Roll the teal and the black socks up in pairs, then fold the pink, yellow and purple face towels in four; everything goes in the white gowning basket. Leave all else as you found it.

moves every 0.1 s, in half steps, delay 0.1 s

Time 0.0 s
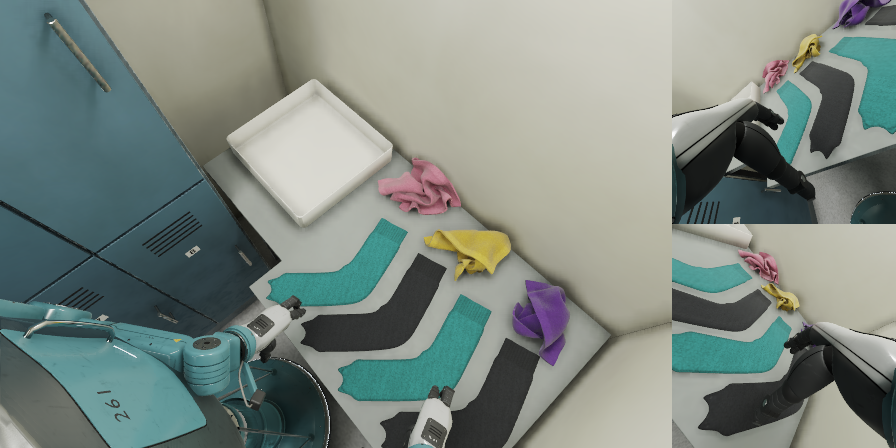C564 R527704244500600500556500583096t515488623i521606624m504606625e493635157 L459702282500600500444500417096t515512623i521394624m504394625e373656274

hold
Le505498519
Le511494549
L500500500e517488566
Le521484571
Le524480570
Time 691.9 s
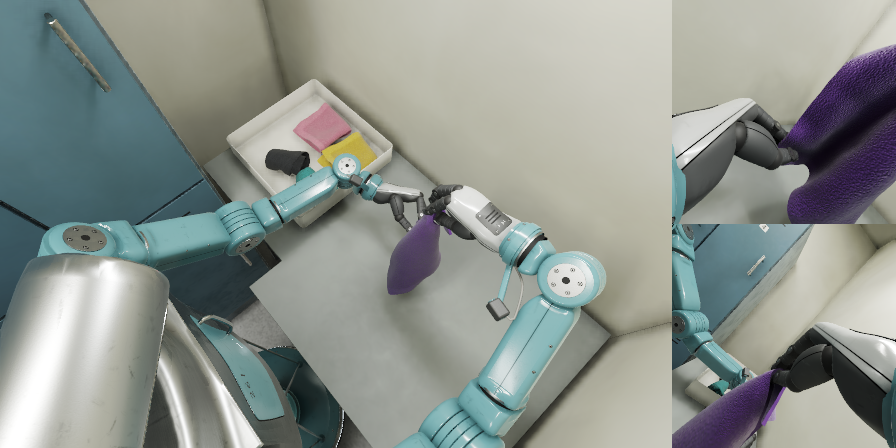C564 R530646322457577548449436558000t515537625i522548625m504546625e534663237 L533701338535527410407501464000t515465625i522451625m506453625e434685333

R520512489497502497500 L482480521522490505500e458512521
R520512489498504499500 L482480521522490505500e456504531
R517512490498504499500 L480478520522490505500
R517512490497502497500 L481478518522490505500
R517514490497502497500 L484478517523490508500
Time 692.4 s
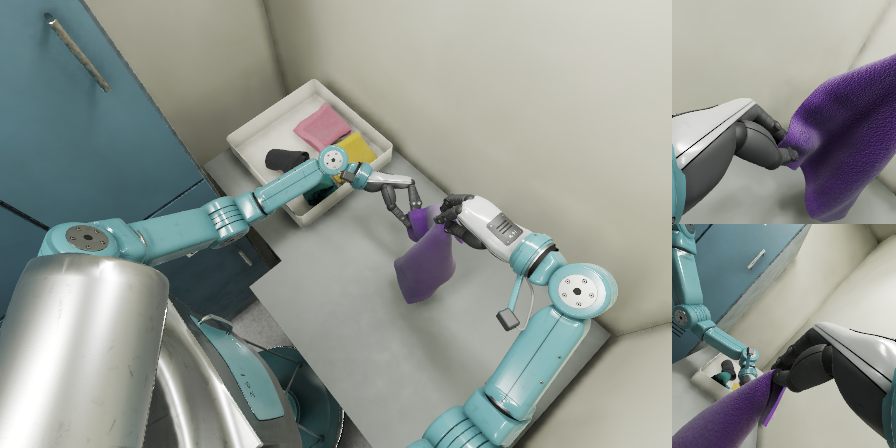C564 R535649320460579547450438561000t515537625i522548625m504546625e535663235 L529697344541546421411504456000t515465625i522451625m506453625e423687339

R517514492497504497500 L484476517523490508500
R517514492 L484476517522490505500
R514512493498502499500 L485476515522488505500
R513514495496504498500 L486476511524488506500
R511514496497504497500 L484476511523490508500
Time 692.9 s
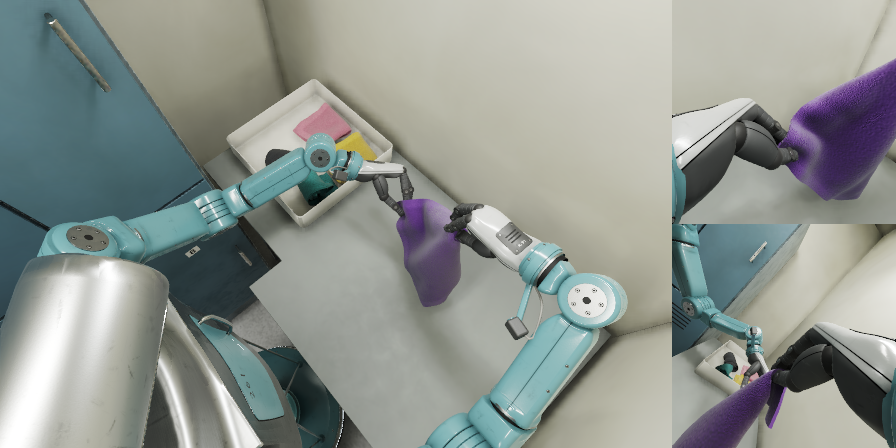C564 R539652317463580547450441563000t515537625i522548625m504546625e536664232 L524691349545563437415509448000t515465625i522451625m506453625e417687343

R511514496 L485476509523490508500
R510516498499502497500 L485474509524492506500
R510516498496504498500 L487474505524494506500
R508514497496504498500 L489474506523494508500
R507514499 L488474508523492508500
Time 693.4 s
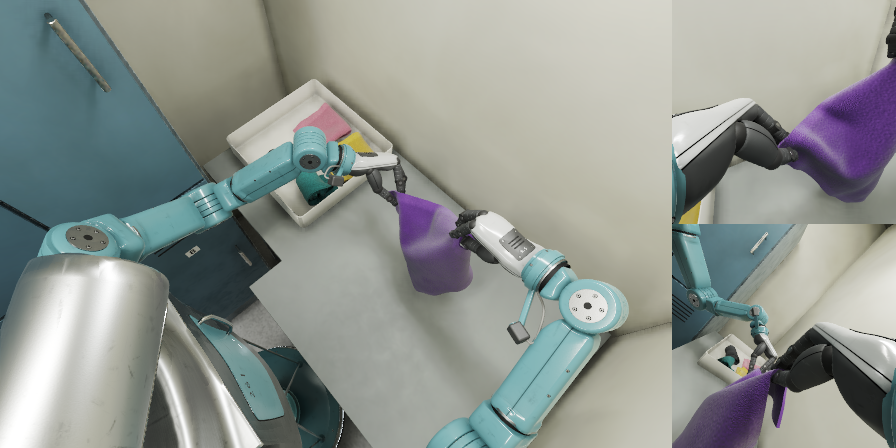C564 R542657316466582546451443566000t515537625i522548625m504546625e536665231 L520685352546578456419516444000t515465625i522451625m506454625e414685347

R507516499499502497500 L489474506525492509500
R507516499497504497500 L489474506525494509500m499509495
R509516500 L489472506523494508500
R509518500496502498500 L489472504524494506500
R506518501496502498500 L489472504525494507500t504468486m500509495
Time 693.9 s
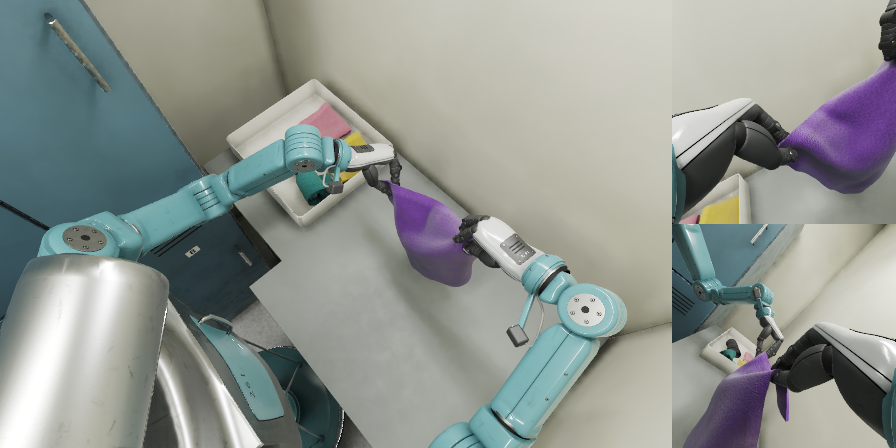C564 R544661316469584545452445568000t515537625i522548625m504546625e536666230 L517679354542588478421523442000t515465625i522451625m505454625e416681350

R506516501498504499500 L490470502525494509500
R506516501498504499500 L490470502523492508500
R506518501 L493470501523492508500
R506518501497502497500 L493470501525494509500
R504518502497504497500 L493470501525494509500
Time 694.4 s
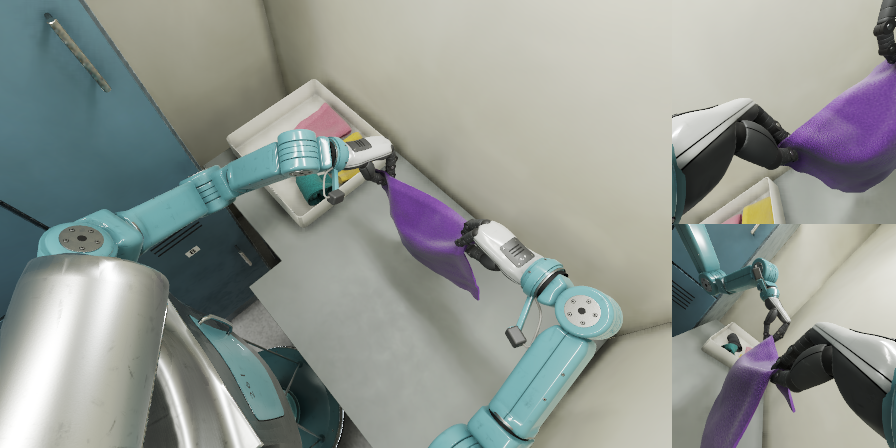C564 R546665316471585544453447571000t515537625i522548625m504546625e536667229 L514671356537593501424530443000t515465625i522452625m506454625e419676353

R504516502 L493472501522494505500
R504514502498502499500 L495474502518494504500
R501510503 L497482501514496504500
R501508503498502499500 L500488500509498504500
hold
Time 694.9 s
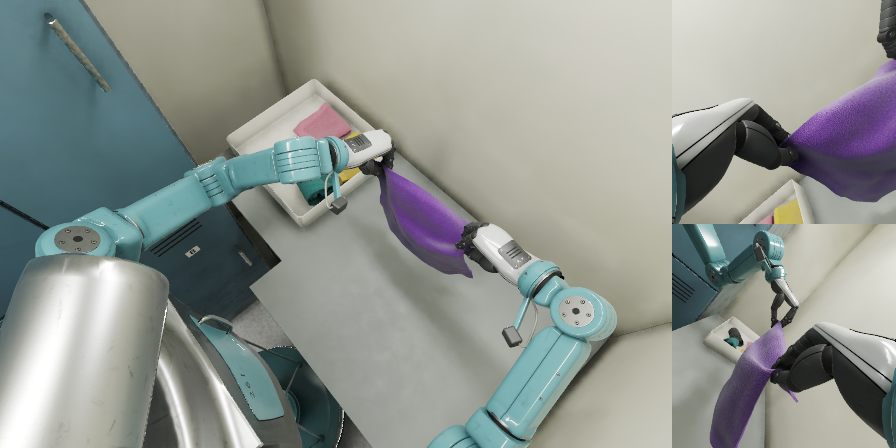C564 R547669317473586543454449573000t515537625i522548625m504546625e535668228 L513664357531593520425537445000t515465625i522452625m506454625e423671354

L500498500502500501500
hold
hold
hold
hold
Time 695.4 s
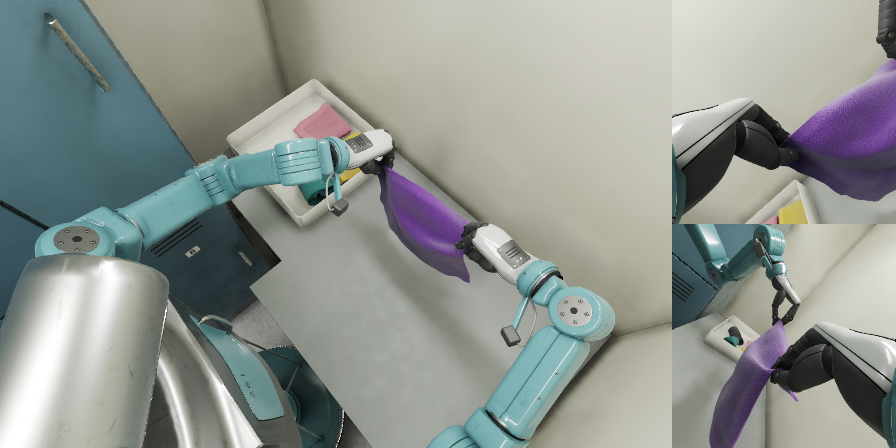C564 R547670317474587543454450573000t515537625i522548625m504546625e535668228 L513664357530593522424537446000t515465625i522452625m506454625e424671354

hold
hold
hold
hold
hold
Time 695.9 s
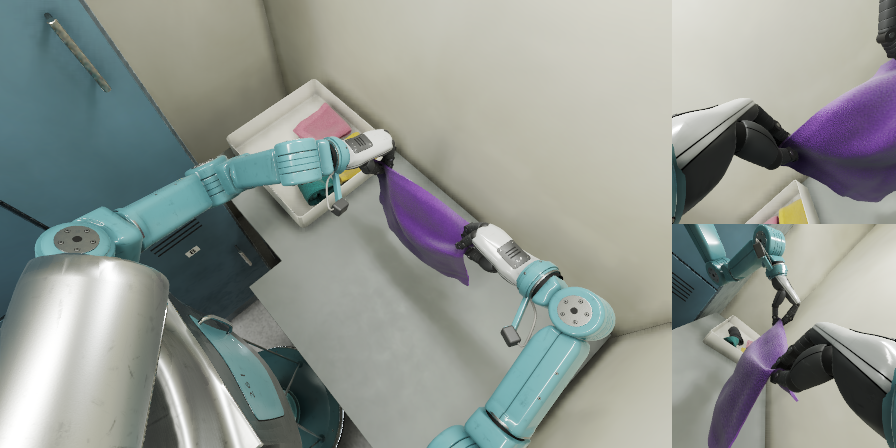C564 R547670317474587543454450573000t515537625i522548625m504546625e535668228 L513664357530593522424537446000t515465625i522452625m506454625e424671354

hold
hold
Re495504507
Re486512518
Re479516528
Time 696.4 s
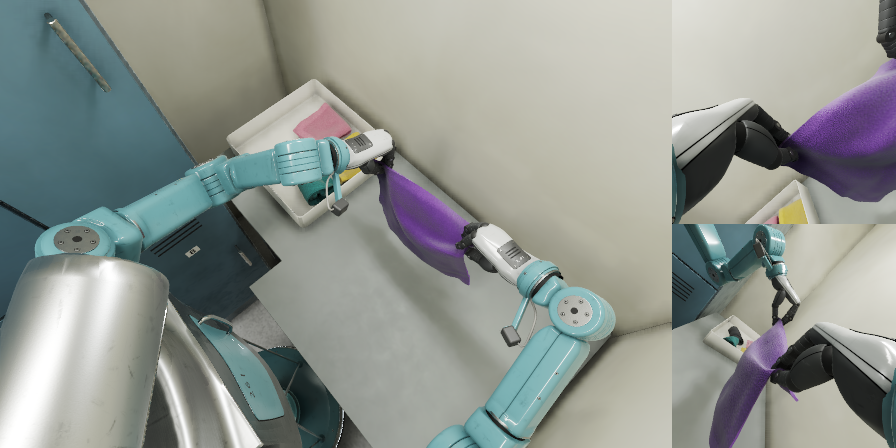C564 R547670317474587542454450573000t515537625i522548625m504546625e535669229 L513664357530593522424537446000t515465625i522452625m506454625e424671354

Re476514529
hold
hold
hold
hold
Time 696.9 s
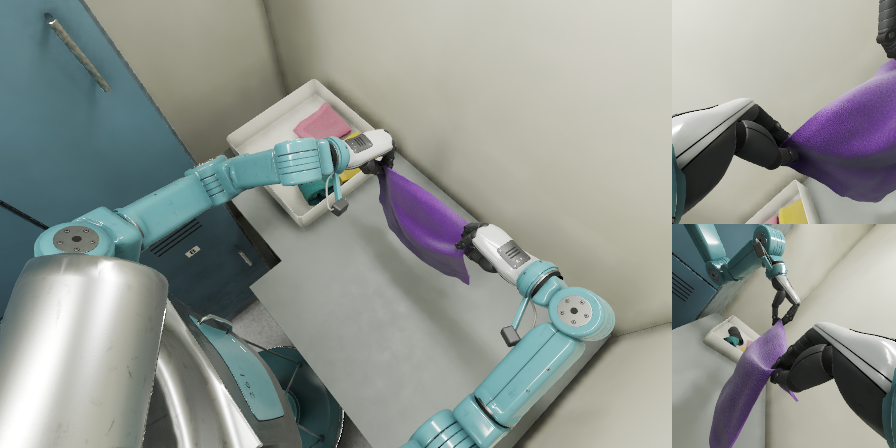C564 R547670317473587543454450573000t515537625i522548625m504546625e531671234 L513664357530593522424537446000t515465625i522452625m506454625e424671354

hold
Le507512490
Le518532469
Le525542452
Le529542445
Le529538443
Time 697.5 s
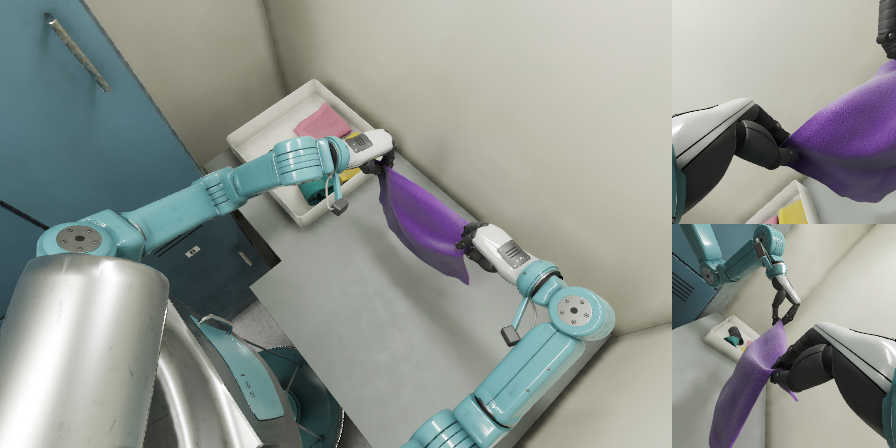C564 R547670317474587543454450573000t515537625i522548625m504546625e531671234 L513663357530593521424537446000t515465625i522452625m506454625e427676349

Le525528454
hold
hold
hold
hold
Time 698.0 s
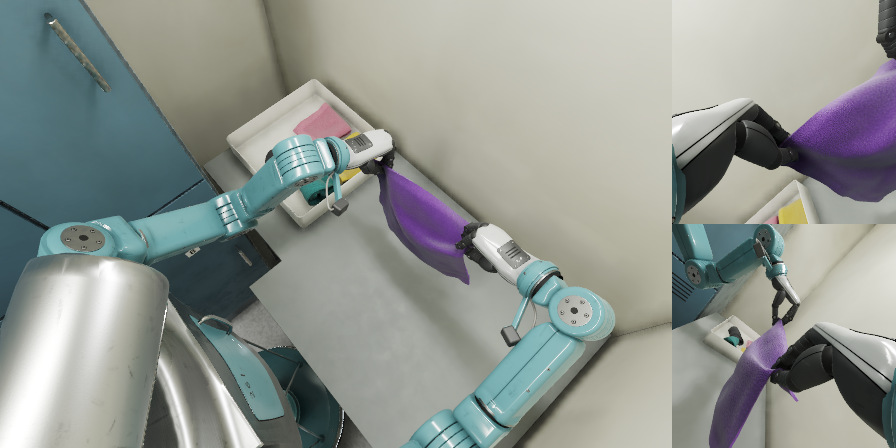C564 R547670317474587543454450573000t515537625i522548625m504546625e531671234 L513664357530593522424537446000t515465625i522452625m506454625e431682340

hold
R500506500 L499504502499498502500
R501514503498498499500 L499510506498498504500e493494512
R501524507 L500518509496500505500e486492522
R502530510497498497500 L497526512495500507500e486496516
R501538507497498497500 L495534511494498508500e491502505
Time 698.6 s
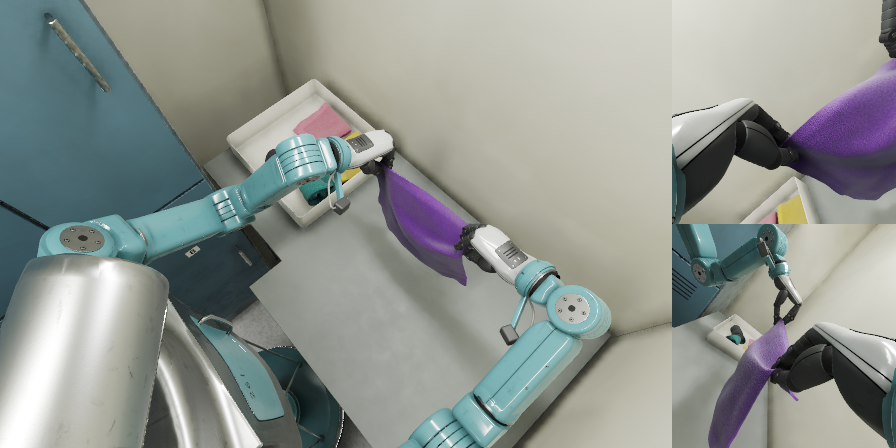C564 R547674318473587541453451573000t515537625i522548625m504546625e531671234 L513666359527594520424534445000t515465625i522452625m506454625e430681342

R500538504496498498500 L496534509493498510500
R498542504495498498500 L494536508491498511500
R497540503495496496500 L492534508491498511500
R492538499495498496500 L489534504492498509500
R488534493495498496500 L486532496493498510500
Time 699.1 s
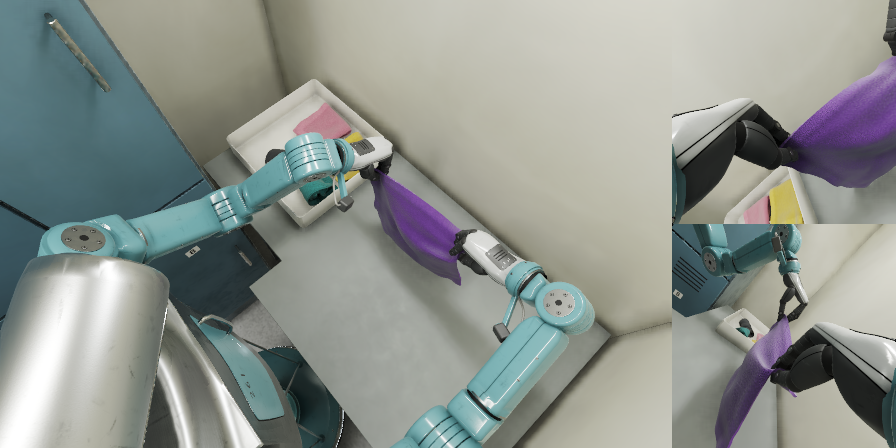C564 R547684319475589537450455574000t515537625i522548625m504546625e530673235 L511676361518597514422523441000t515465625i522452625m506454625e428682342

R484532486493498495500 L482532490493498512500
R479534482493498495500 L480532485493498512500
R477532479493498497500 L478532481492500509500
R475532478495498498500 L475532478492500509500
R475532478495498496500 L475532478491498511500
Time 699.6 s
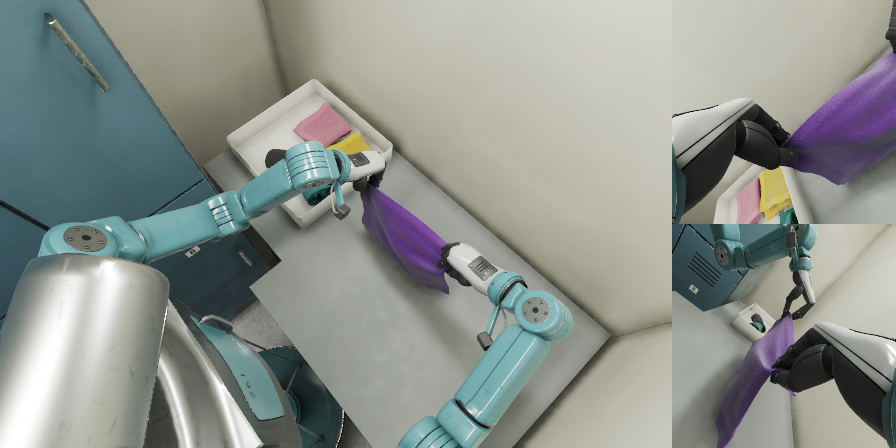C564 R542693314478592532447461575000t515537625i522548625m504546625e527679231 L505685357509599507421511439000t515465625i522452625m506454625e426685341

R475532478493498495500 L477532479493498512500
R477532479 L479530482493500510500
R478532480495498498500 L479532484492500509500
R479532482 L479532484492500509500
R479532482496498498500e480522485 L479532482494498508500
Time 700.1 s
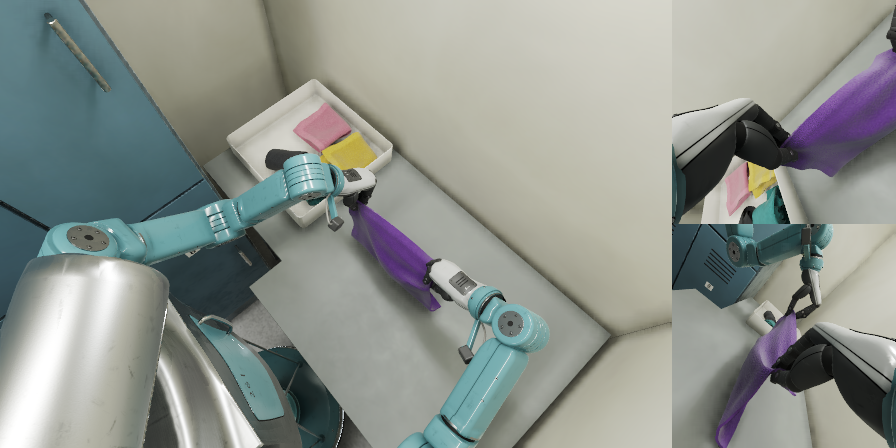C564 R535702309480594528445466576000t515537625i522548625m504546625e523685225 L499693351499600500421499438000t515465625i522452625m506454625e422688338

R479532482495500496500 L479532482494498508500
R478532481495500496500 L479530482494500508500
R478532480 L479532482492500509500
R480532480496498498500 L479532482492500509500
R479530482495498498500 L479532482494500508500
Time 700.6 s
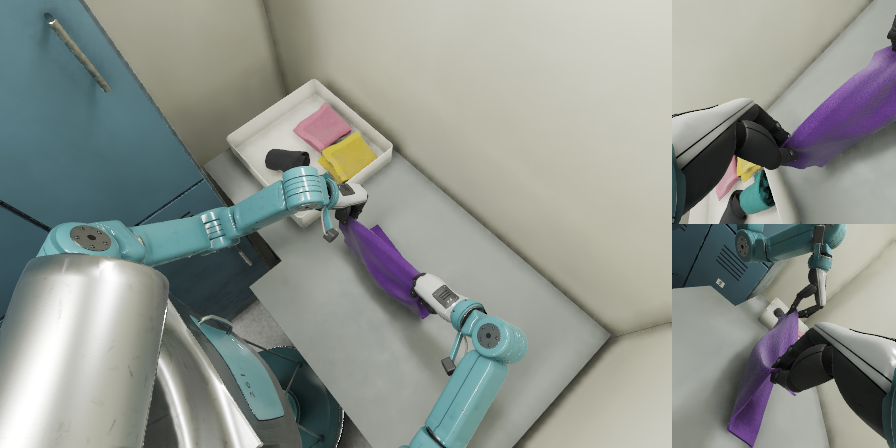C564 R530710304482595525443469577000t515537625i522548625m504546625e518691219 L493702346491599493422489438000t515465625i522452625m506454625e419692335

R478530481495500496500 L479530482494500508500
R479528482497500497500 L481528483494500508500
R483526484496500498500 L482524486495500507500
R488520488 L487518490496500505500
R492512492498500499500 L492512494497498503500
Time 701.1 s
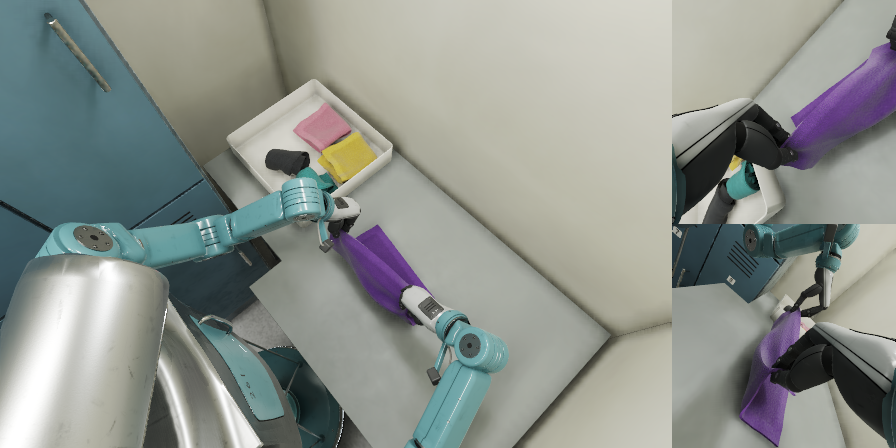C564 R524718299484596521442473577000t515537625i522548625m504546625e514695214 L488709342485598489423481439000t515465625i522452625m506454625e415695333

hold
R501502498 L498502499499500502500
hold
hold
hold
L505500504
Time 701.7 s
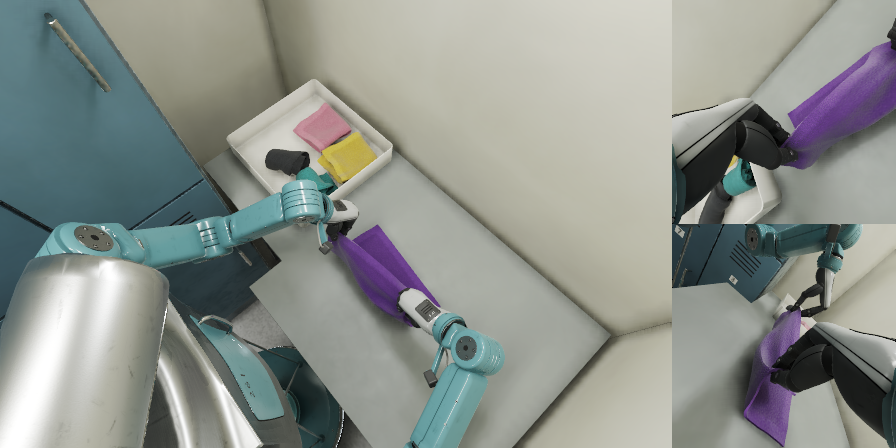C564 R523719299484597521442474577000t515537625i522548625m504546625e513696213 L487711341483598487424479438000t515465625i522452625m506454625e414696332

R503504499 L508500506
R503508499 L513502506497502501500
R503510499502502501500 L516506507497504503500
R505512498 L521508511497504503500e514486513
R505512498 L523510512497504503500e513482519
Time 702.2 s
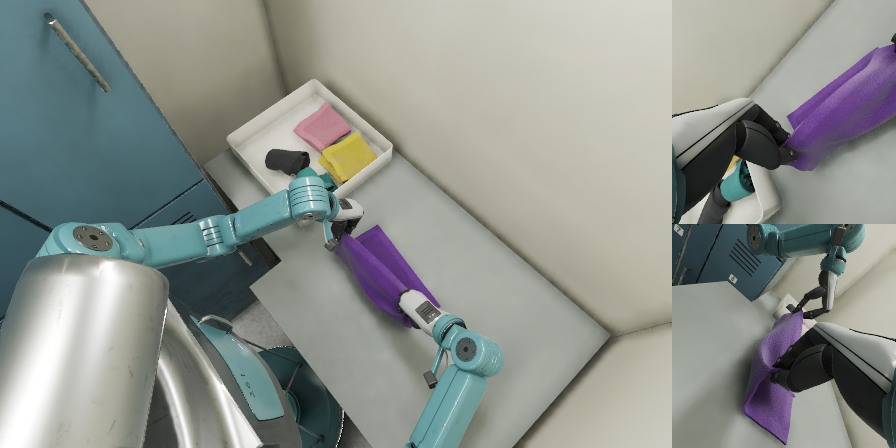C564 R524721298484596522443473577000t515537625i522548625m504546625e513696212 L490712342482597486423477440000t515465625i522452625m506454625e416695332

R505512498502502501500 L523512512497502503500e513482519
R504514500 L523512512497502503500e515484515
R505514498502502501500 L523512512497502503500
R505512498501502503500 L521514511497504503500
R507510499 L521514511498504504500
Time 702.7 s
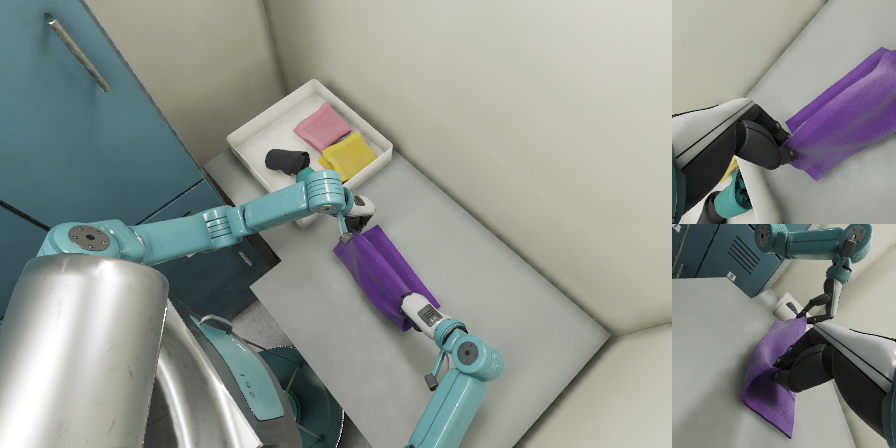C564 R525724298483596523444471578000t515537625i522548625m504546625e512697211 L496715345478596483423472442000t515465625i522452625m506454625e420691336

R506510501502502501500 L521516511498502504500e514484513
R507510503 L521516511497502503500e512482516
R507510503502502501500 L519516513497502503500e513484515
R507510503502502501500 L519516511497502503500e515484511
R508510501502502501500 L519518511498502504500e514484508
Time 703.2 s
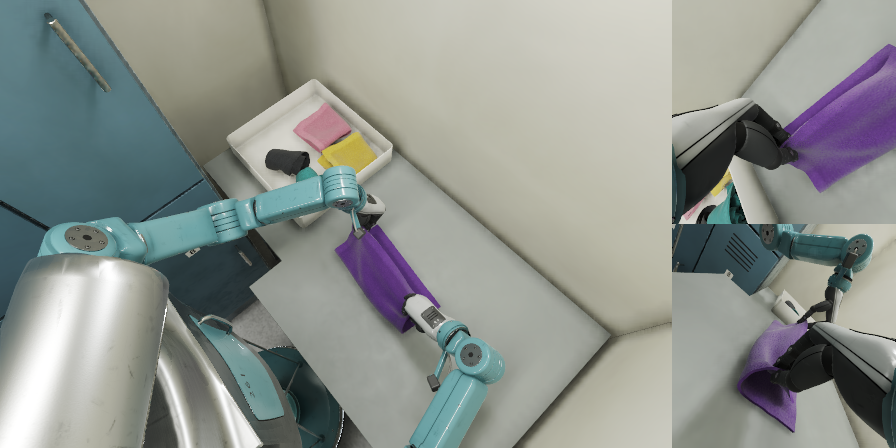C564 R527727299483595525446469578000t515537625i522548625m504546625e512697212 L501719348474595481423468445000t515465625i522452625m506454625e425687339

R510510502502502501500 L518520508e514484508
R510508502502502501500 L518520508499502502500e512486507
R509508504502502501500 L516520509497502501500
R509508504502502501500 L514520508497502501500
R510508502 L515522506499502502500
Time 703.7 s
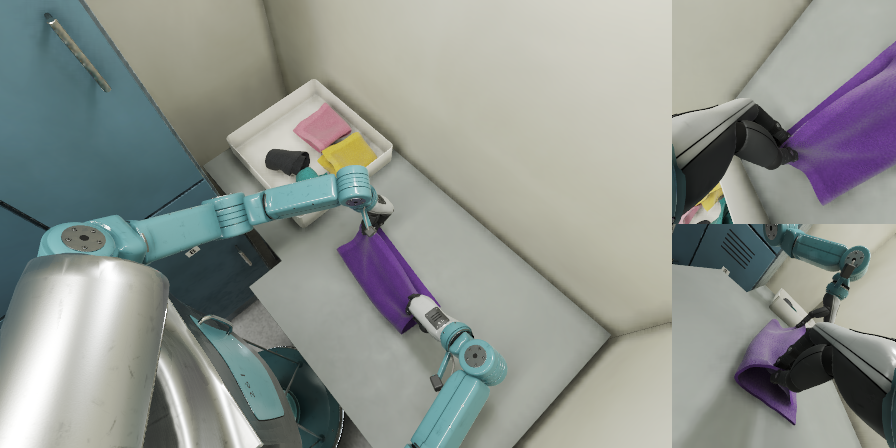C564 R529729299482595527447467579000t515537625i522548625m504546625e512697213 L506725350472594480423465447000t515465625i522452625m506454625e429683340

R510508502 L515522506499502502500
R509508504502502501500 L513522506499500502500
R507508503 L509520504499500502500
R505506502 L505514502499502502500
L505510502
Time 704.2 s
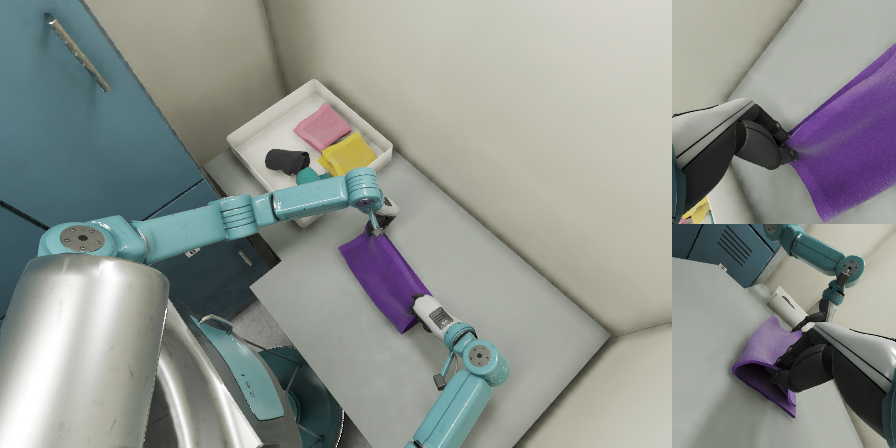C564 R531731300482594528449466579000t515537625i522548625m504546625e512696214 L509730352469593479423463448000t515465625i522452625m506454625e433681339

R502500501
hold
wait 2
R501500498498500499500
R503500497496500498500t502519492i499493496m500500497 L502500501t503479492i498509496m498501498
R504500495495500498500t500497499i500512501m500513501 L503500503t501500498i500488501m499485501
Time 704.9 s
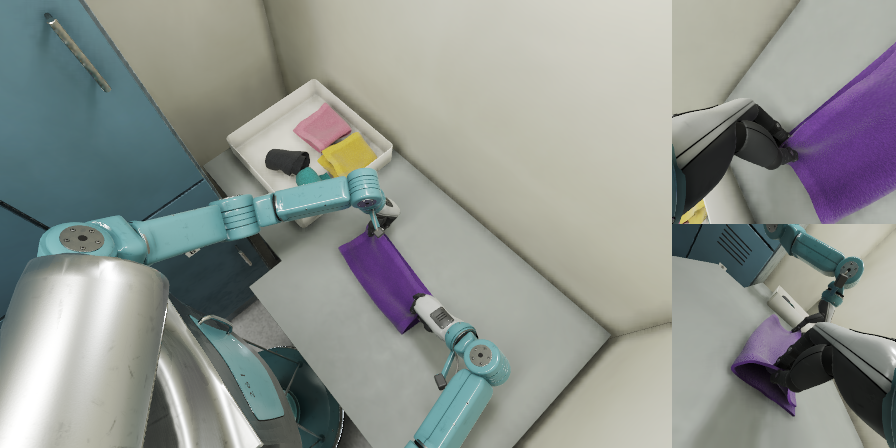C564 R532732300482594528449467579000t515537625i522548625m504546625e512696214 L509731352469593479423463449000t515465625i522452625m506454625e434681338

R502500495495500498500t500481500i500523501m500528501 L503498503501500498500t500515500i500475501m499477502
R502498496496500498500t500477500i499523500m500526500 L504498502t500518500i500475500m499476500
R502498496497500497500i499518499m500516499 L504500502i500483499
R503500497495500496500t500493500m500507499 L504500502t500505500i500494499
R502500495495500498500i500503500m500502500 L504500502501500498500i500499500m500498500
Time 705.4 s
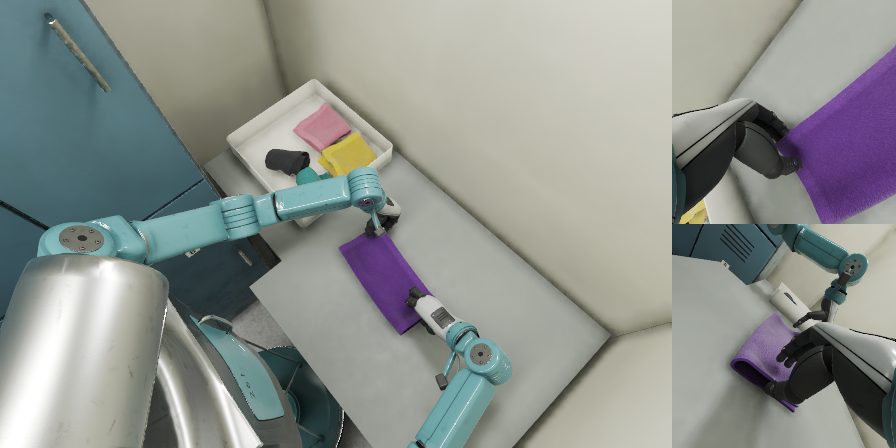C564 R533731299484596525448471580040t515518624i521573625m504574625e513696214 L510731352470593480422464448038t515480624i521426625m504428625e434681338

R502498496495500498500 L504500502
R502498496t500501500
R503498497497502497500 L504500502501500498500
R504500495495502498500 L504500502
R502500496495500498500 L504500502
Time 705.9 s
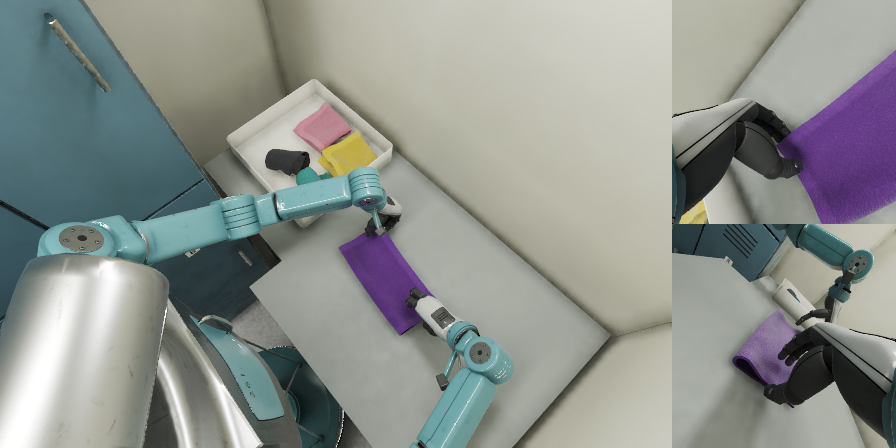C564 R534731298487597521448476582044t515517624i521576625m504576625e514695213 L511731353471594480422465448040t515481625i521425625m504426625e434681338

R502500496495500498500 L503498503
R502500496 L501498503501500498500
R503500497497500497500 L502500501
R504498495495500496500 L502500501503498497500
R505498493492500494500 L504496502503500497500
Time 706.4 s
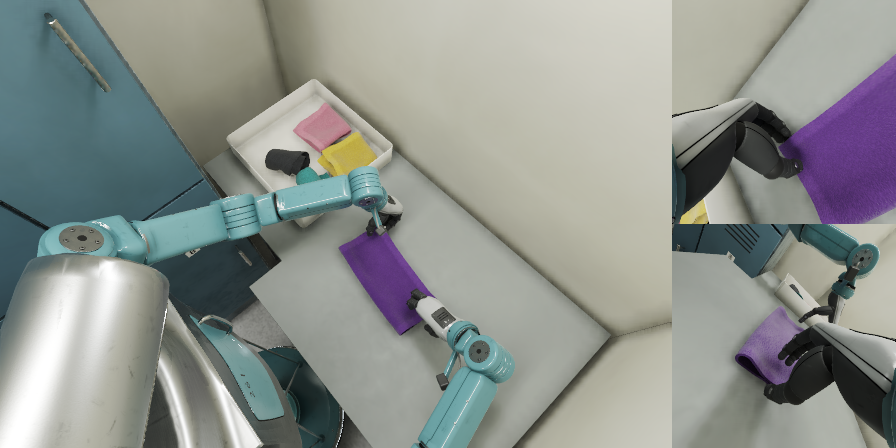C564 R534731297489598517447480583044t515517624i521576625m504576625e515695213 L512731353472594481422466448040t515481625i521425625m504426625e434680338

R506496492492500494500 L503494503502500495500
R505496493490500493500 L505492504502500495500
R502494495490500493500 L505492504504500495500
R502492495490500493500 L505490504504500495500
R502490495493500497500 L505486504506502492500
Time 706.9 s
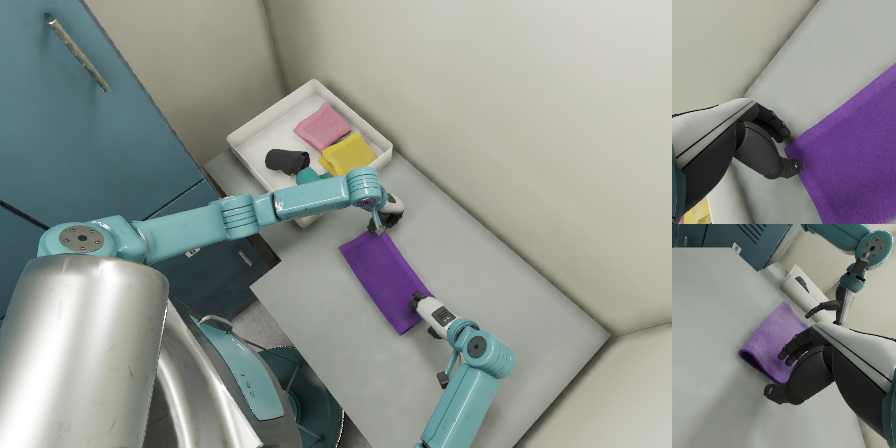C564 R536730295495600508447490584044t515517624i521576625m504576625e517693213 L513729354476596484420471447040t515481625i521425625m504426625e433681339

R504486495496500498500 L505484502507502490500
R504482495498500499500 L505480502507502490500
R502478495496500498500 L505478502507504490500
R502478496 L505476504507504490500
R500482500 L505476504506504492500
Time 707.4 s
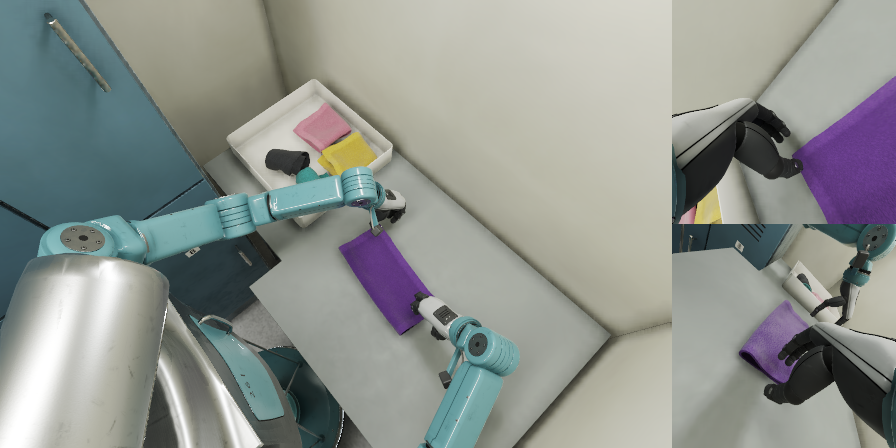C564 R537726293497600504447495584044t515517624i521576625m504576625e519692213 L515725355484598490417481447040t515481625i521425625m504426625e430682340

R498486505504500502500 L505474504504506491500
R493488510507500503500 L505472502504508491500
R488490517508500506500 L505474504505508493500
R485492520507500505500 L503478503504506495500
R488496517505500504500 L504482502502504495500
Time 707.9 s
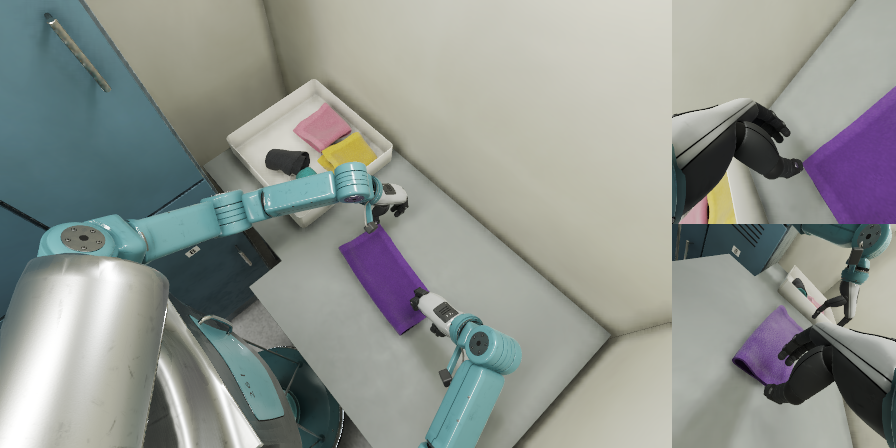C564 R535722295495600507447491584044t515517624i521576625m504576625e519692214 L516718357491600495413490451040t515481625i521425625m504426625e428682342

R493498512504500502500 L502488501502504496500
hold
R499500502
hold
L500500500
hold
L499500502
L498498510501504503500
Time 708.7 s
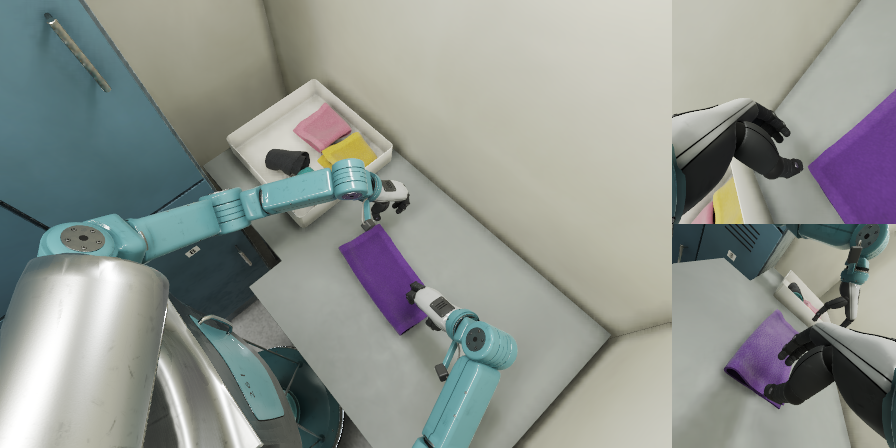C564 R533721298494599510447488584044t515517624i521576625m504576625e518692215 L517715357494600497412493454040t515481625i521425625m504426625e428682343

L493496521501510507500e505492504
L486494531500514511500e507490503
L483494538499520513500e509490504
L479492543499526513500e510486507
L476490544497532512500e510484507
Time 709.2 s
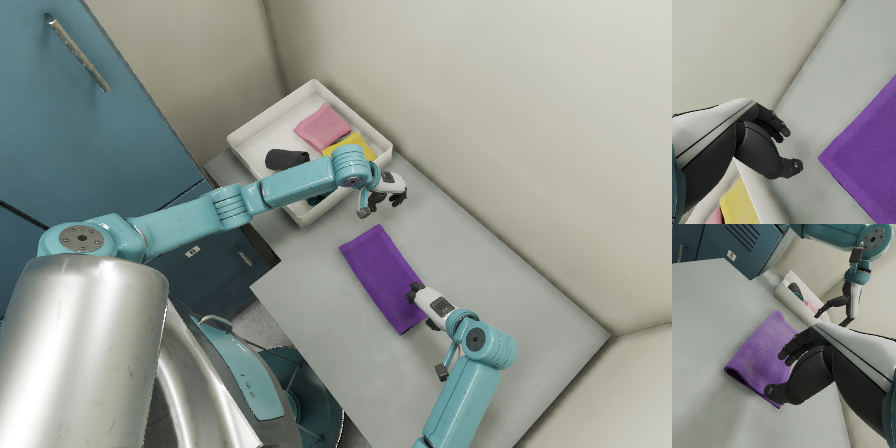C564 R533722298494599510447488584044t515517624i521576625m504576625e518692215 L514714363487599498408487463040t515481625i521425625m504426625e429680344

L474488543494536508500e512482507
L474490539493542506500e515482506
L474490534492548503500e514480508
L476490529490552498500e514480508
L480488522489552491500e514480508
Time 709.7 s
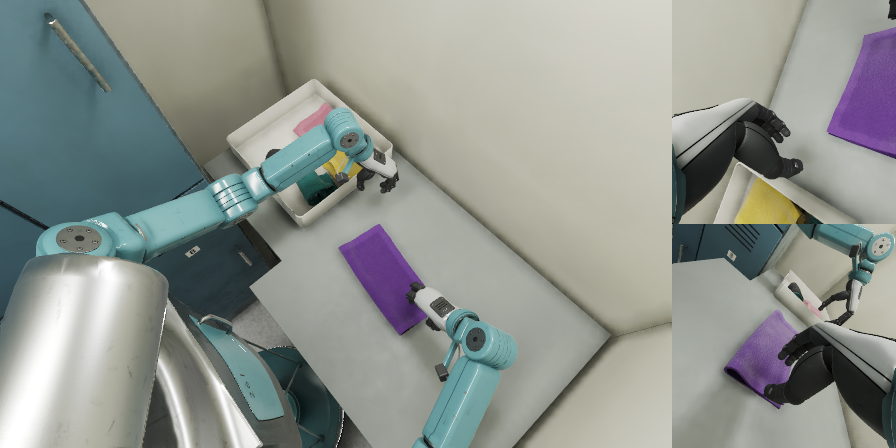C564 R534722298494599510447488584044t515517624i521576625m504576625e518692215 L507711374479598499402479498040t515481625i521425625m504426625e432675345

L485488513489552484500e513480506
L490486507490550478500e511480505
L495488502491548476500e510482507
L498488499493542475500e508484506
L499490497493536475500e507488503
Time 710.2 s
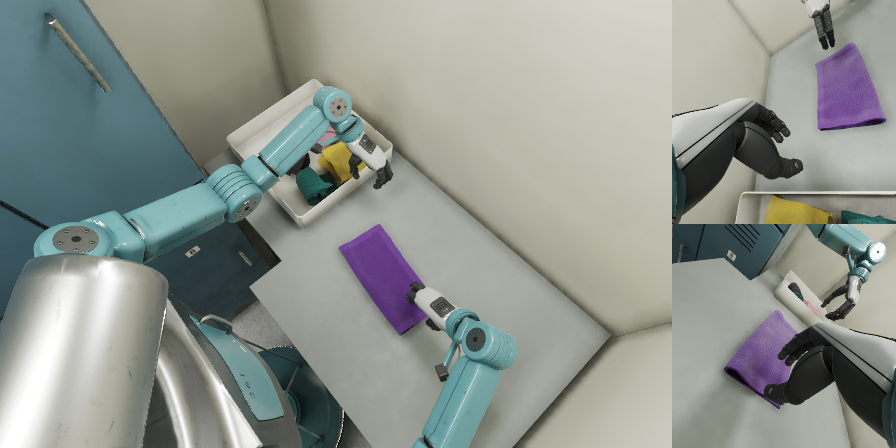C564 R533722298494599510447488584044t515517624i521576625m504576625e518692215 L504708377494600495410496544040t515481625i521425625m504426625e435670347

L502490496494528478500e505488502
L502494496496520483500e504492502
L501496498500512489500
L501498498
hold
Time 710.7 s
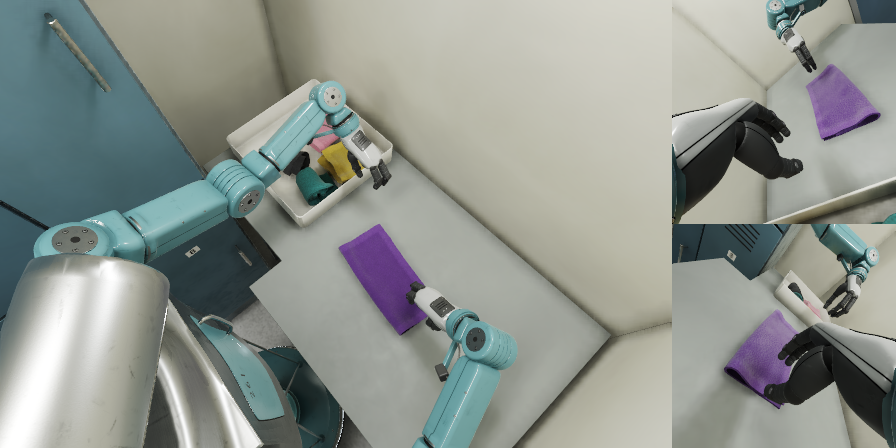C564 R534721298494599510447488584044t515517624i521576625m504576625e518692215 L505706376510599491424513564040t515481625i521425625m504426625e436668348

L500500500500500500500
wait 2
R500502500
R499506502500498500500
R499514502
R499520502502498501500
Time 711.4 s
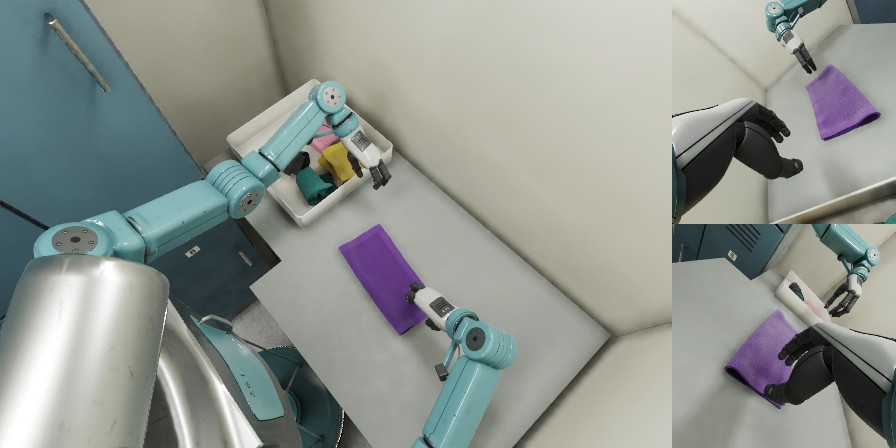C564 R533722298494599510446488583044t515517624i521576625m504576625e518692215 L505706376511599491424514564040t515481625i521425625m504426625e436668348

R499526502
R500528504500498500500
R500530504
R501530503500498500500
R499528502
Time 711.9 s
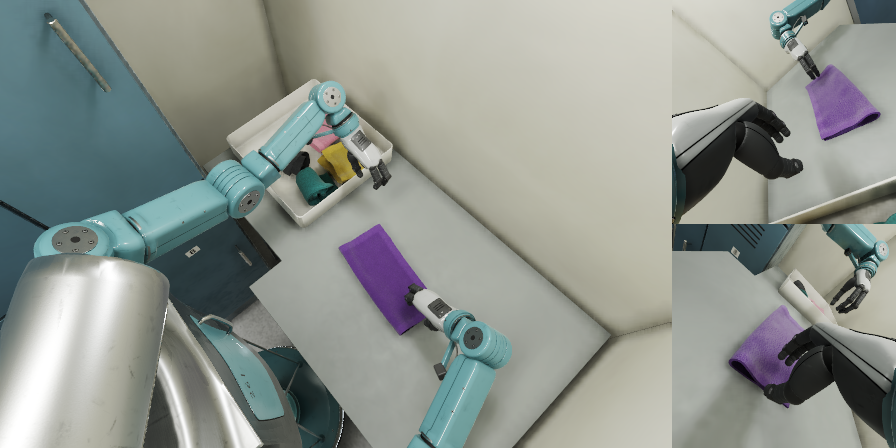C564 R533730299493599510445488583044t515517624i521576625m504576625e517693216 L505706376511599491424514564040t515481625i521425625m504426625e436668348

R499524502
R499520502
R500514500
hold
R500502500
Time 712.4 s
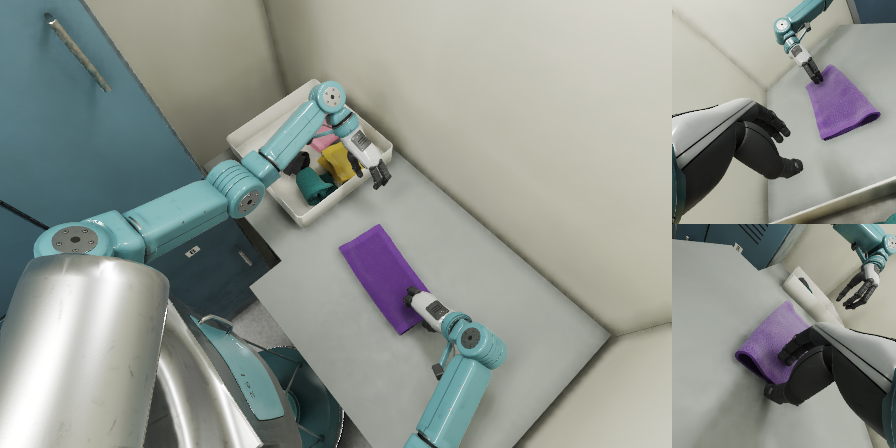C564 R533735299493599510445487582044t515517624i521576625m504576625e516694217 L505706376511599491424514564040t515481625i521425625m504426625e436668348

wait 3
R502502501
R500504500
R500504500
R500506500
hold
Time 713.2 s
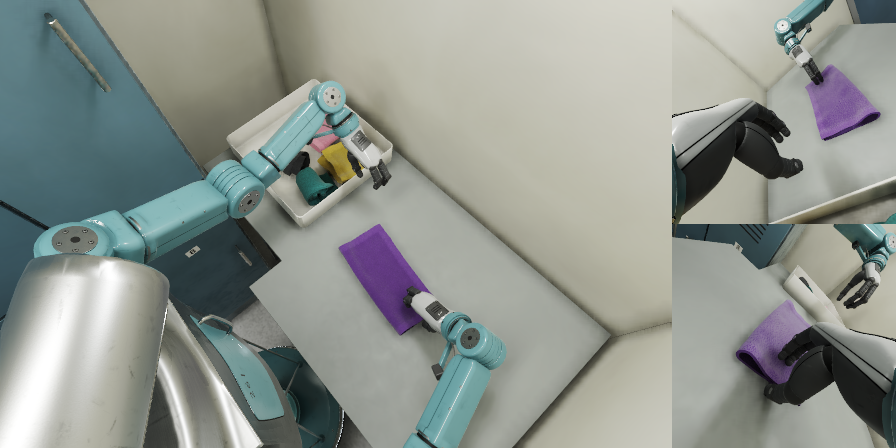C564 R533735299493599510445487582044t516517624i521576625m504576625e515694217 L505706376511599491424514564040t515481625i521425625m504426625e436668348

hold
Rm500500501
hold
Rt499500501
hold
Ri500499500m500498500
R500506500t499505500i500495500m500494500
Rt499506500i500495500
Ri500495500m500494500
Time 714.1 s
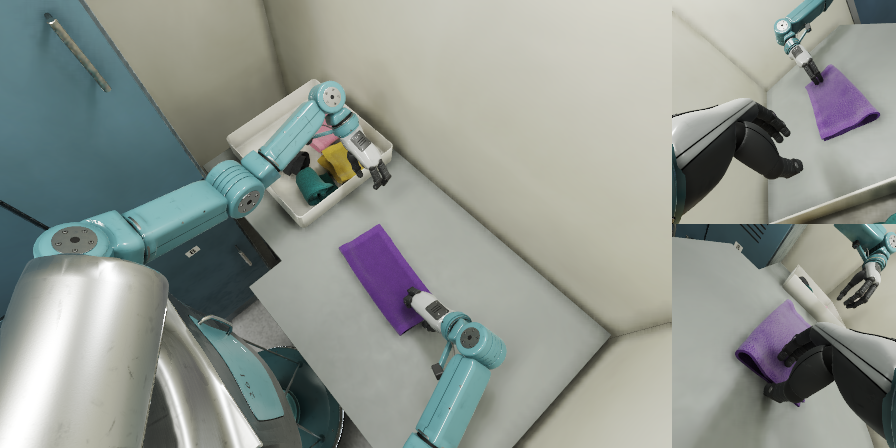C564 R533735299493599510445488582039t516519625i521574625m504573626e516694217 L505706376511599491424514564040t515481625i521425625m504426625e436668348

Rt500506500i500495500m500494500
Rt500506499i500495500m500494499
R498504499t500507499i500495500m500494499
Rt500506500i500494500m500494500
R500504500t500504500i500494500m500495500
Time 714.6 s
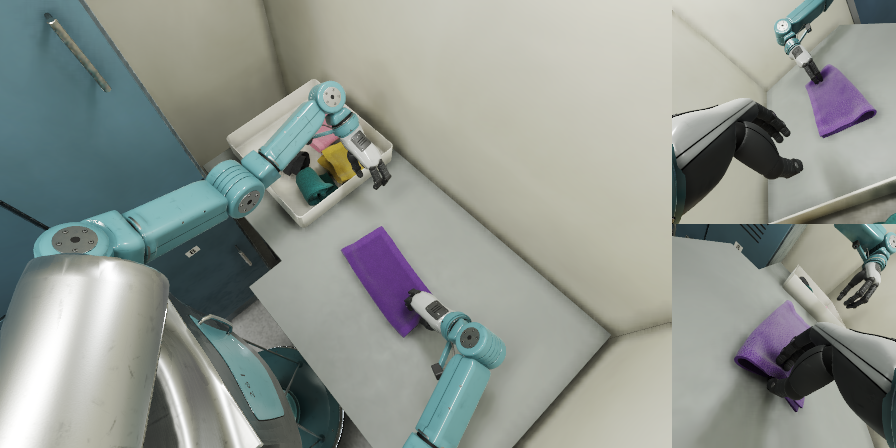C564 R533736299493599510445487582023t515527624i521566626m504565625e515694217 L505706376511599491424514564040t515481625i521425625m504426625e436668348

Rt500504500i500494500m500495500
R501506498t500505500i500494500m500494500
Rt500505500i500494500
Rt500505500i500493500m500494500
R501508498t500506499i500492499m500494499
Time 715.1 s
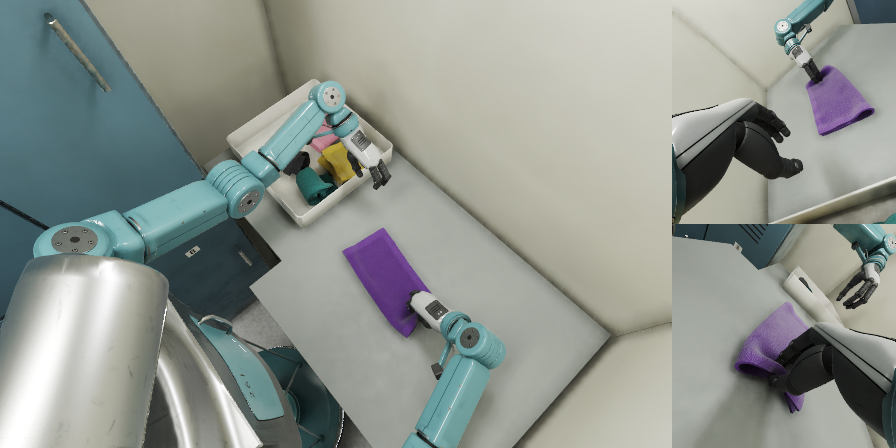C564 R533735300493599511445487582011t515532625i521559626m504559626e515694217 L505706376511599491424514564040t515481625i521425625m504426625e436668348

Rt500507499i500491498m500498499
R502508496t500505498i500495498m500498499
Rt501517495i499489496m500494498
Rt502527490i498482492m501490496
Rt503531487i498479491m501489495
hold
Ri498480491
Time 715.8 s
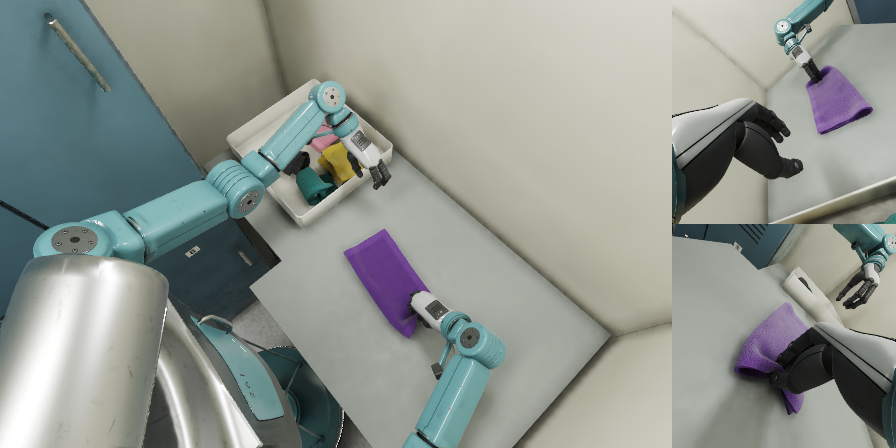C564 R533736300493599511445487582005t515535625i521554626m505556625e515694217 L505706376511599491424514564040t515481625i521425625m504426625e436668348

Rt504530487
Rm500490495
hold
hold
R499506497
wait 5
R499508497
hold
hold
hold
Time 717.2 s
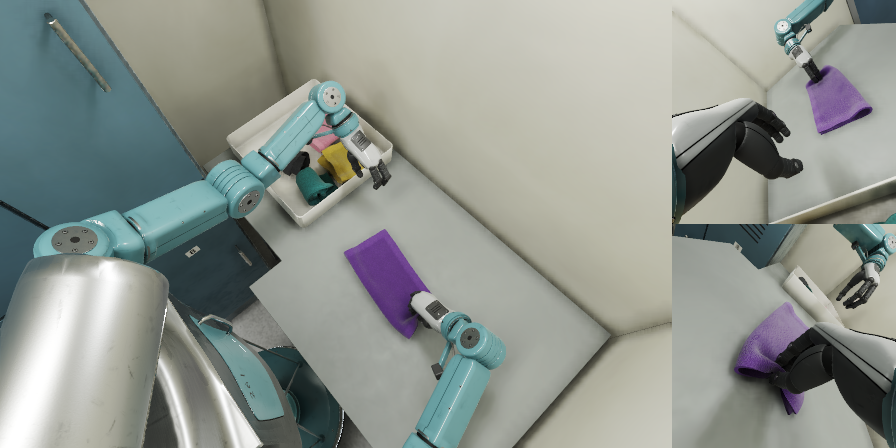C564 R533736300493599511445487582004t516535625i522553626m504555625e515694217 L505706376511599491424514564040t515481625i521425625m504426625e436668348

R499506497
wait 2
R500498500
R497492501
R496482505t503530487
R494470508498500499500
R493460512
R488458517496500498500
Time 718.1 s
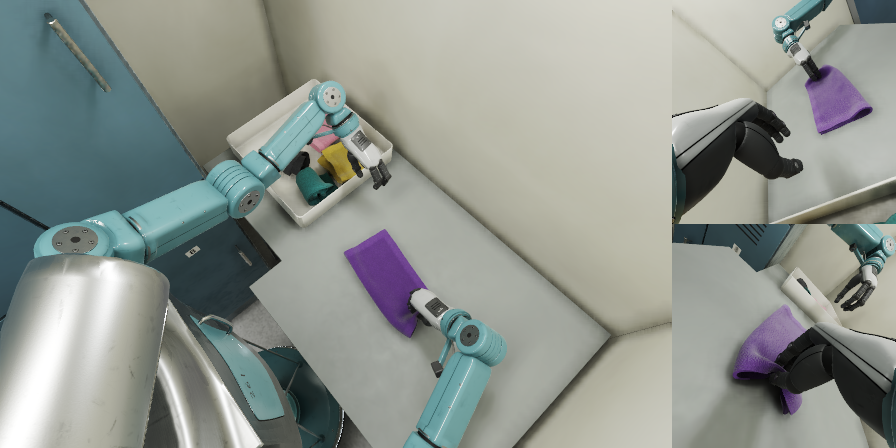C564 R533732300493599510445488582004t516535625i522553626m504555625e516693217 L505706376510599491424514564040t515481625i521425625m504426625e436668348

R484458521496500498500
R482458525495500498500
R481460529495500498500
R480464531495500496500
R479470532493500495500
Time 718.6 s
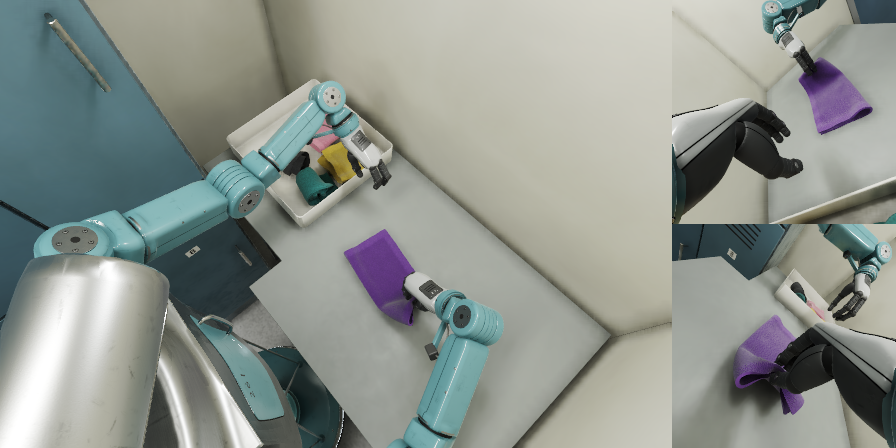C564 R529721306495600506445492583004t516535625i522553626m504555625e518690223 L505706376511599491424514564040t515481625i521425625m504426625e436668348

R477474533493498497500e507480534
R475476537495498498500e515474531
R474478539495500496500e518472530
R473482541493500495500m500490496e513472534
R473486541493500495500e503476538
